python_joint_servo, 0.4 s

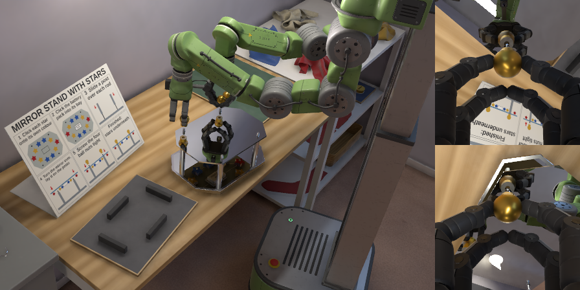R joints -40 0 75 34 130 137 -23, 442 116 173, 0 3 -100, -98 -20 0, 25, tips 18 -20 146, 18 21 146, -18 7 142, -18 -7 142. L joints 7 -3 62 58 111 156 35, 527 259 173, 2 3 -100, -33 94 3, 25, tips 18 20 146, 18 -21 146, -18 -7 142, -18 7 142. Torso joints 715. Base. Camera 8 1484 1172, 23 -74 -64, -93 -36 8
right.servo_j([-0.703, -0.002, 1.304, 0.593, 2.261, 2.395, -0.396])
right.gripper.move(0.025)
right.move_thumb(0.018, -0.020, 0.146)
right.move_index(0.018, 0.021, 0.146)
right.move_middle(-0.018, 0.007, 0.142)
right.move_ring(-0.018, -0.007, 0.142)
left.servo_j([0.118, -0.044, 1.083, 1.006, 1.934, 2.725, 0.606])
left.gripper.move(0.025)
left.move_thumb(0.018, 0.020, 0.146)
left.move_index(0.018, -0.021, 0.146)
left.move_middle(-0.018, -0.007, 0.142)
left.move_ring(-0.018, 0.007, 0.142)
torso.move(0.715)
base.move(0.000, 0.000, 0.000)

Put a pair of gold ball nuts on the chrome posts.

right.servo_j([-0.702, -0.012, 1.263, 0.621, 2.290, 2.352, -0.367])
right.gripper.move(0.010)
right.move_thumb(0.018, -0.009, 0.143)
right.move_index(0.018, 0.005, 0.141)
right.move_middle(-0.018, 0.005, 0.141)
right.move_ring(-0.018, -0.005, 0.141)
left.servo_j([0.118, -0.035, 1.005, 1.057, 1.977, 2.676, 0.649])
left.gripper.move(0.010)
left.move_thumb(0.018, 0.008, 0.142)
left.move_index(0.018, -0.004, 0.141)
left.move_middle(-0.018, -0.004, 0.140)
left.move_ring(-0.018, 0.004, 0.140)
